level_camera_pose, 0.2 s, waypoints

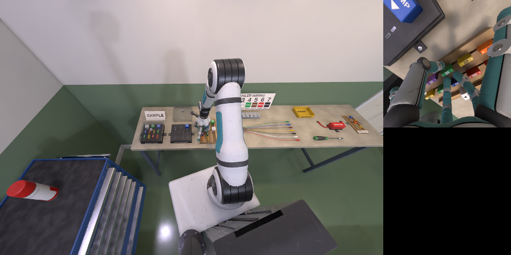R 85 828 584, 0 100 0, 100 0 2, 26, tips 0 -21 146, 113 -37 129, 13 17 146, -12 17 147, -113 -37 129. Base. Camera 1723, 0 81 58, 100 0 0
R521707396500600500600500502026t500500500i500500500m500500500r500500500l500500500 B500500500

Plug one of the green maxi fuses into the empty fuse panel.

R521708396500600500600500502018t500504500i500501500m498497500r503496500
